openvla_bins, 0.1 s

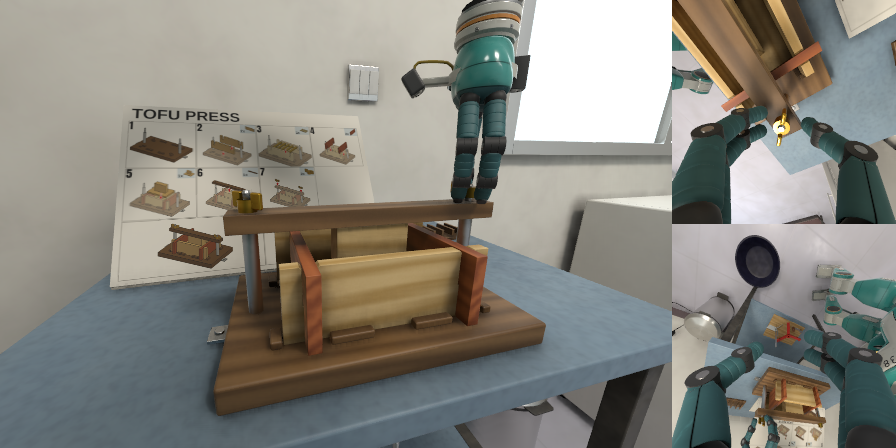R 346 2 -5, -20 90 39, -70 15 -70, 44, tips 0 -31 145, 12 30 146, -12 30 146. L 155 -44 306, -1 98 21, 34 -19 92, 37, tips 0 28 146, 12 -26 147, -12 -27 146. Base. Head 44 14. Camera 179, 0 -97 -25

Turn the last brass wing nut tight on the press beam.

128 128 128 128 128 128 90 128 128 128 128 128 128 128 128 128 128 127 124 130 136 129 76 128 128 128 128 128 128 128 128 128 128 128 128 128 128
